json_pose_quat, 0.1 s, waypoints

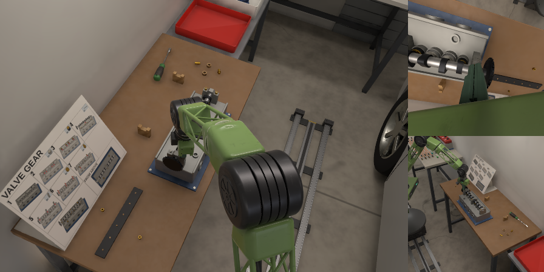R 835 -192 146, 0 0 -100, -91 42 0, 0. Base. Camera 287 197 1205, 45 -38 -81, -53 -84 11
{"arm": {"position": [0.835, -0.192, 0.146], "rotation": [0.002, -0.537, 0.844, -0.001], "gripper": 0.000}, "base": [0.000, 0.000, 0.000]}

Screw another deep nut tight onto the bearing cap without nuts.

{"arm": {"position": [0.834, -0.193, 0.141], "rotation": [0.000, -0.374, 0.927, -0.001], "gripper": 0.001}}
